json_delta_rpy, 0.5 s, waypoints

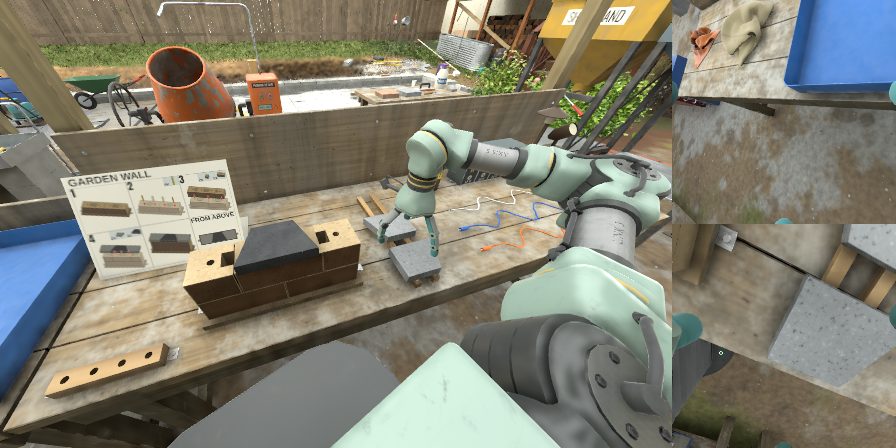R 351 -433 962, 0 0 -100, -34 -94 -1, 138, tips 0 -67 146, 71 41 146, -71 41 147. L 374 568 1167, 67 47 -57, 37 -88 -29, 142, tips 0 82 146, 71 -41 147, -71 -41 147. Base. Head -33 41. Camera 95 -48 1373, 63 -41 -66, -55 -84 0

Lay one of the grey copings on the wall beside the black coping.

{"right": {"position": {"x": -12.0, "y": -40.4, "z": -70.2}, "rotation": {"roll": -0.4, "pitch": 0.1, "yaw": 4.6}, "thumb": {"thumb_x": 0.0, "thumb_y": 0.7, "thumb_z": 0.6}, "index": {"index_x": 0.4, "index_y": 0.1, "index_z": -0.1}, "middle": {"middle_x": 0.1, "middle_y": 0.0, "middle_z": 0.1}}, "left": {"position": {"x": 0.2, "y": 0.3, "z": -0.2}, "rotation": {"roll": -0.3, "pitch": 0.6, "yaw": -0.3}, "thumb": {"thumb_x": 0.0, "thumb_y": 0.8, "thumb_z": 0.0}, "index": {"index_x": -0.7, "index_y": 0.5, "index_z": 0.0}, "middle": {"middle_x": 0.0, "middle_y": 0.1, "middle_z": 0.1}}, "base": {"forward": 0.1, "left": -0.3, "turn_left": 0.0}, "head": {"pan": 0.1, "tilt": 0.0}}
